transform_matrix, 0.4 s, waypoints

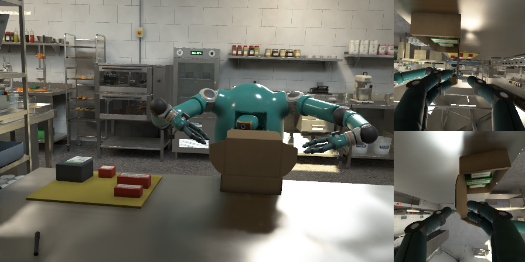R 617 -205 212, 14 83 -54, -99 14 -4, 28, tips 0 -23 146, 12 22 146, -12 22 146. L 624 214 198, 1 -95 -32, 100 1 -1, 28, tips 0 23 146, 12 -22 147, -12 -22 147. Base. Camera 2137 -79 530, -98 -10 -18, -11 99 3
right matrix: -0.046 -0.989 0.142 0.617 -0.540 0.144 0.829 -0.205 -0.840 -0.039 -0.541 0.212; gripper: 0.028; thumb: 0.000 -0.023 0.146; index: 0.012 0.022 0.146; middle: -0.012 0.022 0.146
left matrix: -0.010 1.000 0.011 0.624 0.316 0.014 -0.949 0.214 -0.949 -0.006 -0.317 0.198; gripper: 0.028; thumb: 0.000 0.023 0.146; index: 0.012 -0.022 0.147; middle: -0.012 -0.022 0.147
base: 0.000 0.000 0.000

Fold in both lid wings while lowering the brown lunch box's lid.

right matrix: -0.052 -0.989 0.138 0.624 -0.537 0.145 0.831 -0.183 -0.842 -0.031 -0.538 0.195; gripper: 0.019; thumb: 0.000 -0.018 0.146; index: 0.012 0.017 0.146; middle: -0.012 0.018 0.146
left matrix: -0.008 1.000 0.030 0.618 0.312 0.031 -0.950 0.186 -0.950 0.001 -0.312 0.188; gripper: 0.019; thumb: 0.000 0.018 0.146; index: 0.012 -0.017 0.147; middle: -0.012 -0.017 0.147
